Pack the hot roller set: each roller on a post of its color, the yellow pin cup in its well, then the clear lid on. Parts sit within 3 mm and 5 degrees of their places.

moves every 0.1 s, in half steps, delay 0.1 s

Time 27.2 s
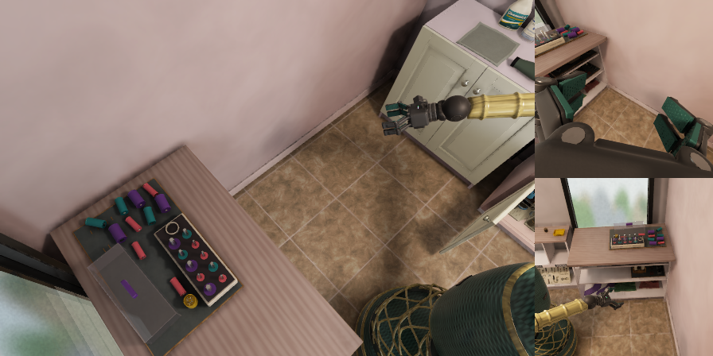C562 R615750445416552517535528590112e775686407

hold
B504500498
B513500492
B525500484
B538499476
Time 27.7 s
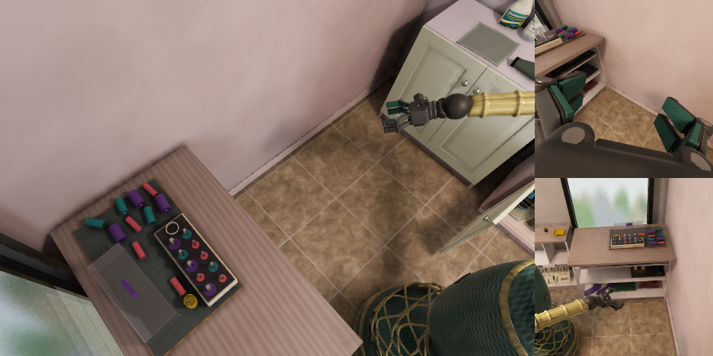C562 R616750451416551519537528589112e775685410

R500502503 B548499470
B555498466
B560498462
R502500501 B563498462
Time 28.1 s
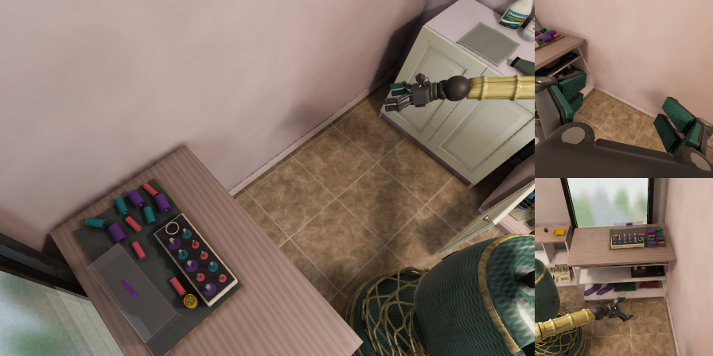C562 R625750479419552527546528584112e779686422

B563498463
B558498464
B551498469
R500494494 B543499475
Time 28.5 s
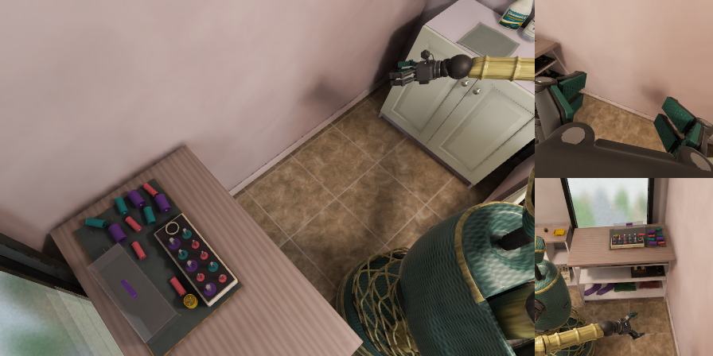C562 R638750509422551536555528579112e785686435

B532499482
R495500496 B519499488
hold
B502500504
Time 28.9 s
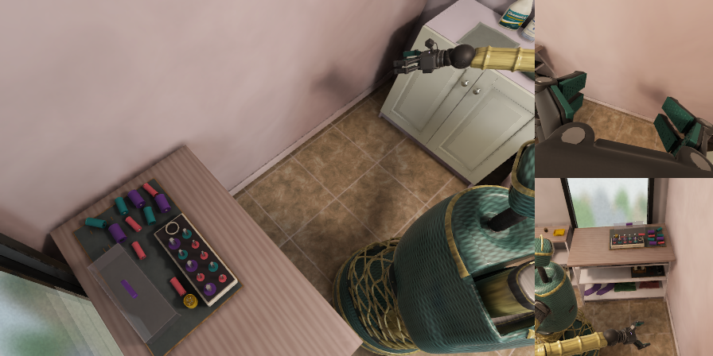C562 R642750519423551539558528577112e786686440

B503500511
B506500518
B508500525
R497498500 B509500531
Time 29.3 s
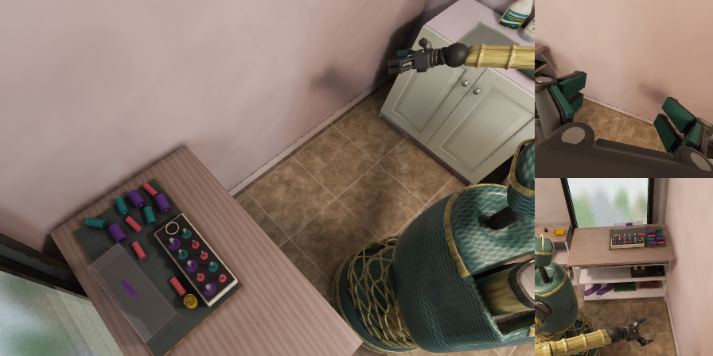C562 R631750520422551535554528580112e779686448

R496498499 B512500538
B514500544
R496502502 B516500550
B518501555
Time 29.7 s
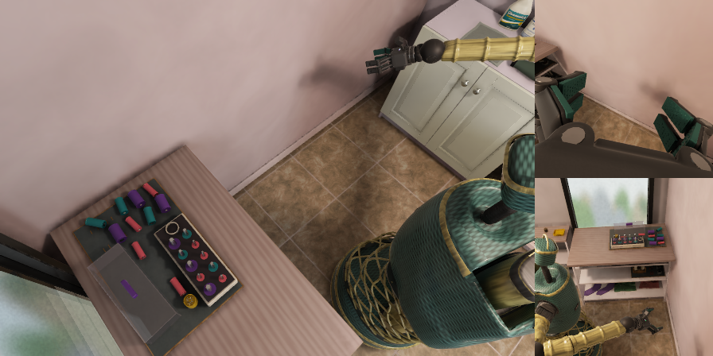C562 R604750518418552524543528586112e760686466

B520501561
B521501565
R498500499 B522501568
R498498496 B524501573
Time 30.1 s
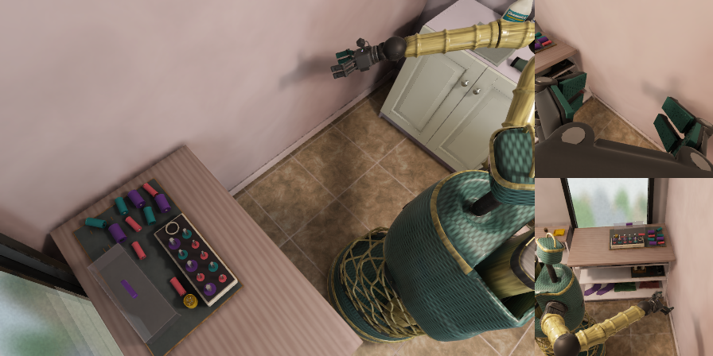C562 R565750509415551508525528593112e727686488

B525502577
B526502582
B527502582
B528502583
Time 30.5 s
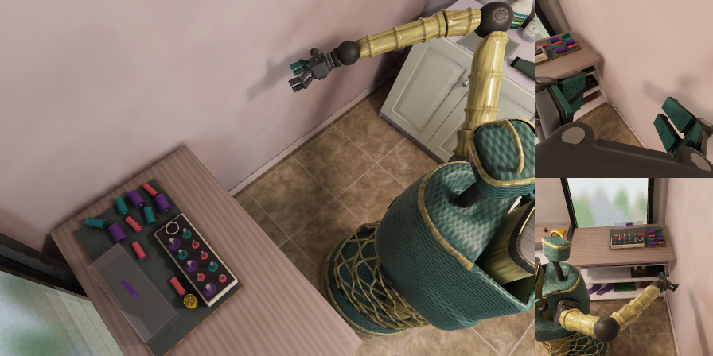C562 R520750488415552487503528596112e682685506

B528502585
B528502586
B528502585
R500498497 B528503585
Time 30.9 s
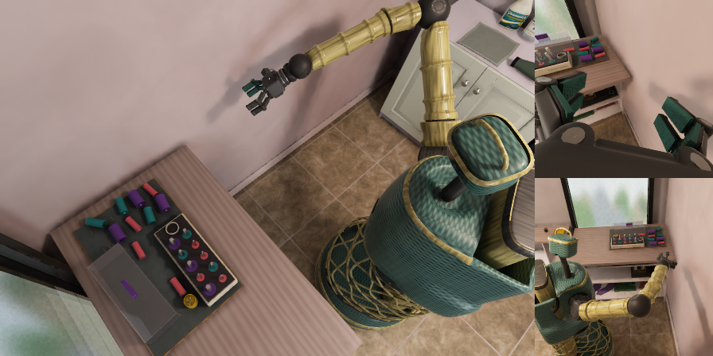C562 R478750454421552466478528594112e631685513

B527503583
B527502580
B526502575
B524502575
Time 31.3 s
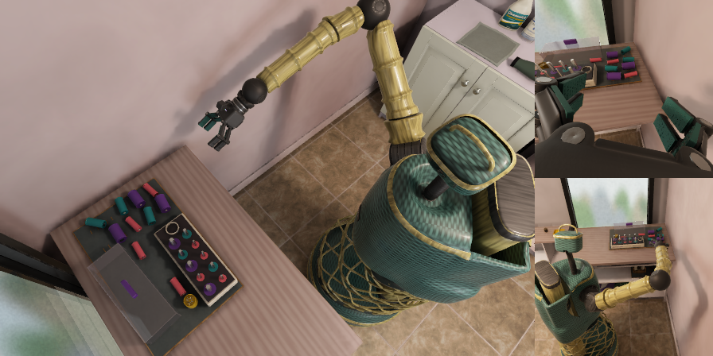C562 R448750412432552448456528585112e582685507

B523502573
R501500498 B523502567
B521502562
B520502559
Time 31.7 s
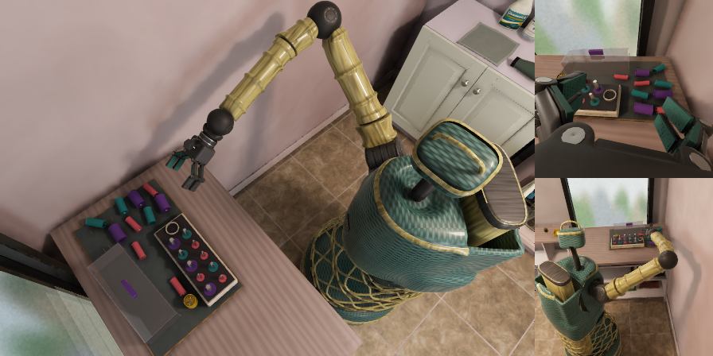C562 R431750371444552435439528574112e541685493

R500500500 B518502552
B516501547
B513501540
B512501536
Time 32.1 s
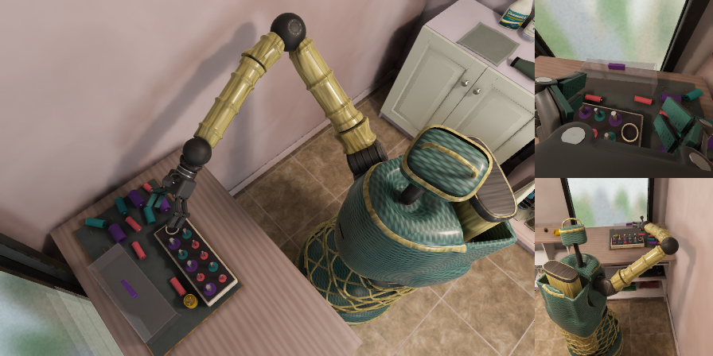C562 R424750342455552427429528564112e516685478

B510501531
R500500500 B508501523
B505501516
R502498504 B503501509
